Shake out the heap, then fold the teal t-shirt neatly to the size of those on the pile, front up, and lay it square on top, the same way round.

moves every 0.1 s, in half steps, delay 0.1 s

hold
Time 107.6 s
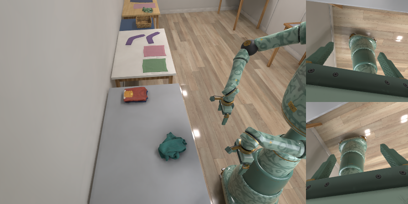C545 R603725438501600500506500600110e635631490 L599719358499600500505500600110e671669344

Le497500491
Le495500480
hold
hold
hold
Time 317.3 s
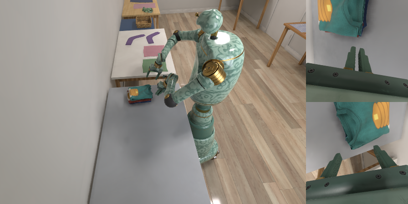C545 R487745573458591494410458486079e547675635 L499762536441581506581558505000e524706462

L509550527496496501500
L505550526497498500500e515506544
L497550525e510500540
L487546521500500500500e509500536
L481542518
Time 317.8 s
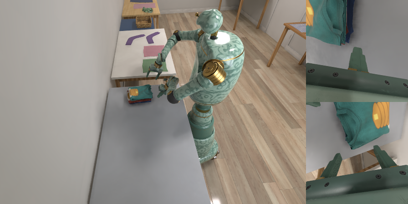C545 R487745573458591494410458486079e547675635 L498776543441581503581559505000e528708473

L480532514
L484520507
L491510503
hold
hold
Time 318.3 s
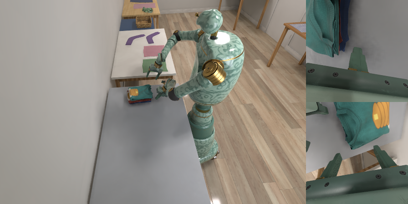C545 R487745573458591494410458486079e547675635 L495781545441581503581559505000e529708478

hold
L499498499
L496498498
L493498498
L490500498
L489500500
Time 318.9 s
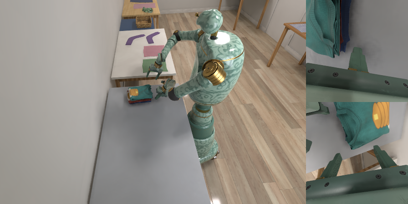C545 R487745573458591494410458486079e547675635 L494781545441581503581559505000e529707477

L489498500
L489498500
L489500497
L490500498
L490500498
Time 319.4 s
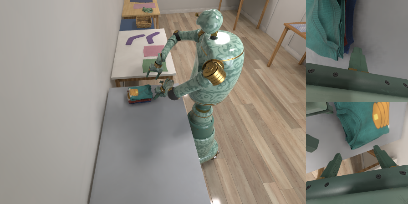C545 R487745573458591494410458486079e547675635 L490781545441581503581559505000e528706478

L490498501
L489498500
L489498500
L487500498
L489500500
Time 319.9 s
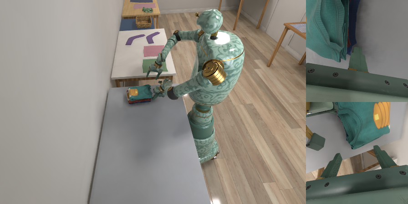C545 R487745573458591494410458486079e547675635 L487781545441581503581559505000e527705478

L489500500
L487500498
L487500498
L487500498
L490500498
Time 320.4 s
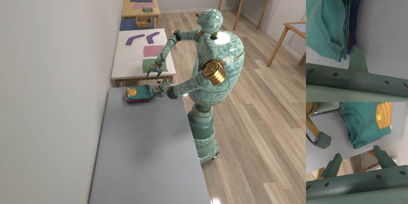C545 R487745573458591494410458486079e547675635 L484781544441581503581559505000e527705479

L490500498
L487502498
L487502498
L487500498
L489500500
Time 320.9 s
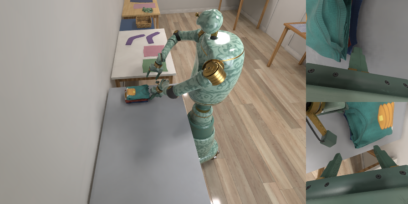C545 R487744573458591494410458486079e547675635 L481781544441581503581559505000e526704479

L492502500
L494502500
hold
hold
R501492501500500500503 L511500500
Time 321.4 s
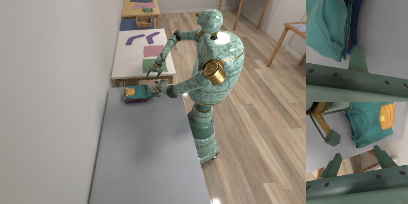C545 R487745573458591494410458486079e547675635 L480781544441581503581559505000e526704480

R501486501499500501507 L525496501e499502493
R503478503498500504500 L542490501e499504487
R504472504498500504504 L550480500500500500518e499506482
R504470504498502504500 L550466497501502499500
R504472504498502504500 L543454493503502500533
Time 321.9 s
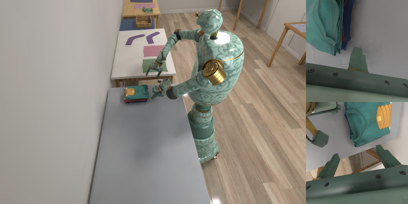C545 R487739574456590493411455487090e549673638 L489778544441581504581559505000e526705475

R501476504 L534446492504502502500
R501480504500500503505 L527440491506504500540
R503482503498500504500 L520436489504504499540
R503482503498502504503 L514436489503502500540e484488474
R503482503 L509434489501502501523
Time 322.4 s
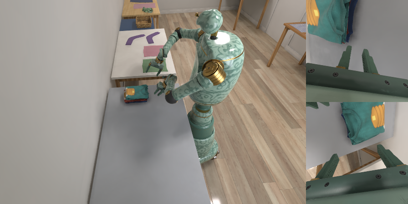C545 R488733575453588492413452489098e551671640 L497760542441580509581559505052e522704466

R503480503499500501500 L502434487501500501521
R501480501499500501500 L499434487
R501480501498502504505e503486506 L496434487500500500512
R503480503 L496434487
R504480504500500503503 L495434486500500500511e486480491
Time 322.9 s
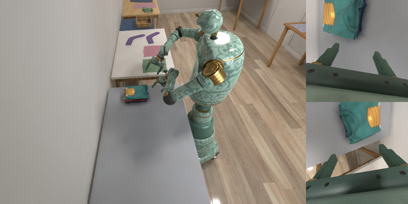C545 R488728576450586492414450490103e552668641 L497744539441580511581559505085e519701461

R503480503500500503500 L495434486e485478493
R503482503 L493434487499500501509
R503484503499502501500 L492440486
R501484501497502503503 L490446487500500500504
R501486501 L492456488
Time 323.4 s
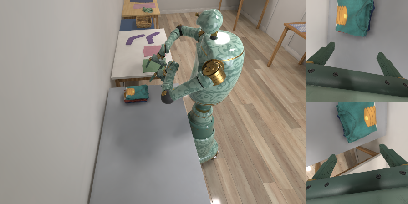C545 R489723577448585491415448492109e554666643 L495725534441580511581559505109e515696459

R501490501 L495468491
R501494501501500501500 L496484496
hold
L500500500
hold
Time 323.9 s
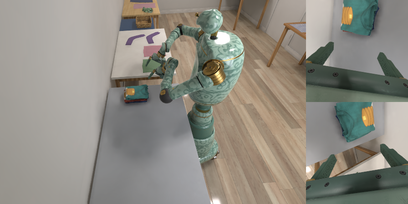C545 R489722577448585492416447492109e554665643 L494721533441580511581559505109e514694458

L500500500500500500495
L487504498499502501500
L473510498498504504485
L458518496500508506500
L445522494498512507486
L436526494500514508500
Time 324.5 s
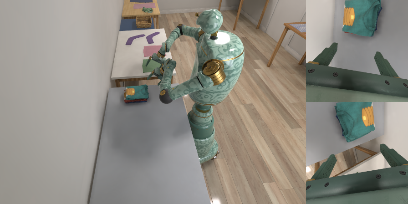C545 R489722577448585492416447492109e554665643 L487724533439578512579561501080e514693454

L434528497500514511484
L432530498500514511500
L431532500498516510484
L432534501500518511500
L435536501498518513481
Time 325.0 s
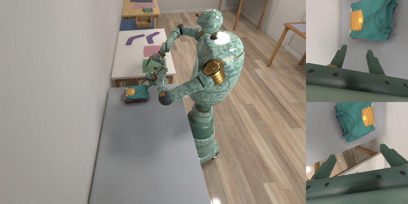C545 R489722577448585492416447492109e554665643 L469733532434573520572568490046e512690449

L436538503498518513500e494490497
L438538504500518514481e494490500
L440540504500520514500
L442544506500520514493
L445548506500516511500
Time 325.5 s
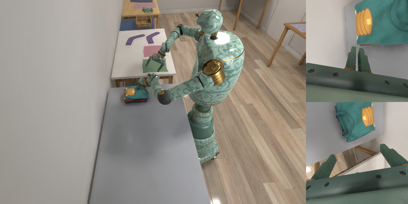C545 R489722577448585492416447492109e554665643 L451744533430565530560576477000e512689451

L450550509498512507500
L457550513
L464548518
L476540518
L486530514
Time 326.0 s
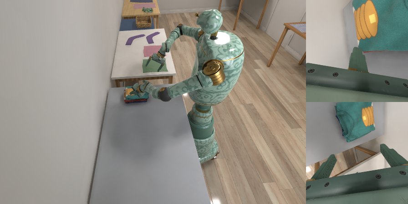C545 R489722577448585492416447492109e554665643 L439757537429562535555579472000e514692464

L493520507
L496514501
L496516498
L494520500
L494522500
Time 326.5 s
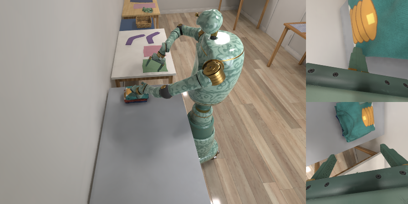C545 R489722577448585492416447491109e554665643 L437763538430562535555579472000e516694470

L493522501
L493522498
L494520500
L497516500
L497512500
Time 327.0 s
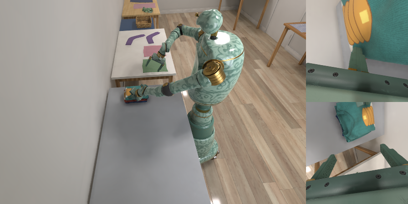C545 R489722577448585492416447492109e554665643 L435769538430562535555579473000e520696479

hold
hold
hold
hold
hold
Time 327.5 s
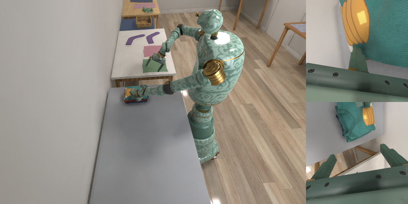C545 R489722577448585492416447491109e554665643 L434769538429561535555579473000e521696481

hold
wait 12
L500492497
L500476497
R499500499 L503456497
L509440497500500500514
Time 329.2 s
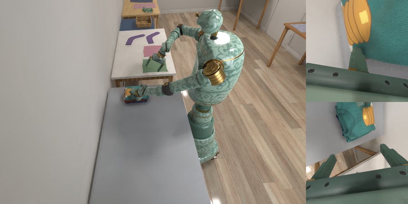C545 R489722577448585492416447492109e554665643 L434766538429562535555579472000e517694473

L514432495e469470436
L521432493500500500525e473468440
L533436491e480474439
L543442490500500500516
L551448490
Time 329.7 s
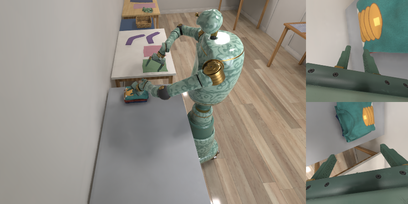C545 R489722577448585492416447492109e554665643 L442747536429562534555579472047e511688456

L554450490501500499513
L557452490502496496500
L558454491502490493510
L561458494502484490500
L561460494502482487509e500498497
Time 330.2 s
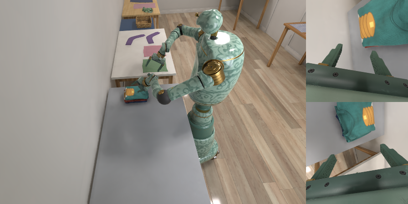C545 R489722577448585492416447492109e554665643 L457735533430565531561576477070e511687447

L564462494502480487500e499498501
L565462493502480487510
L567466495502480487500
L568468496500480486509
L569470495500480486500
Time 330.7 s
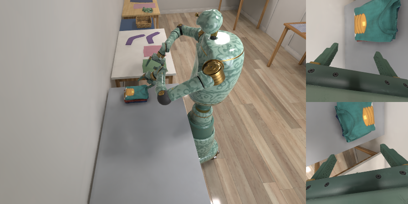C545 R489722577448585492416447492109e554665643 L473726532433572521571569489098e511688449

L571472496502480487507
L568476496502482487500
L561480497502484487505e504506527
L550486497500486492500e501500524
L538490499500490494500
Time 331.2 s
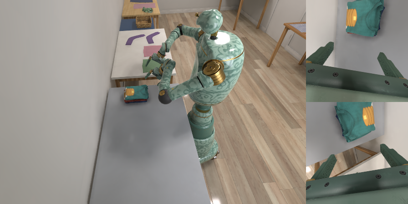C545 R489722577448585492416447492109e554665643 L492719531440579512580560503110e512691455

L521496499
L507498502500498497500
hold
L500500500
hold
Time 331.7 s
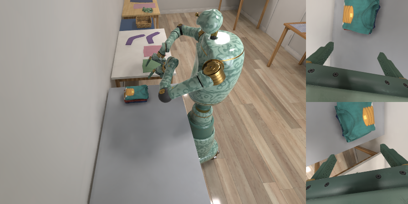C545 R489722577448585492416447492109e554665643 L494719531441580510581559505110e512691456

hold
hold
hold
hold
hold
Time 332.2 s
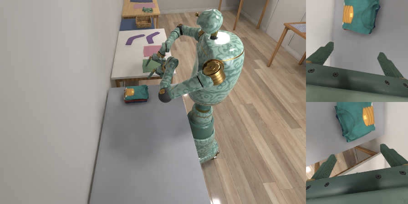C545 R489722577448585492416447492109e554665643 L494719531441580510581559505110e512691456

hold
hold
hold
hold
hold
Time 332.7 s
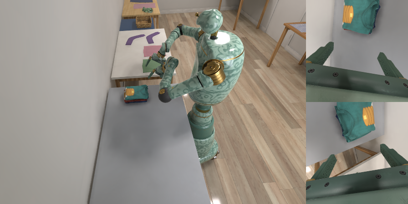C545 R489722577448585492416447492109e554665643 L494719531441580510581559505110e512691456

done
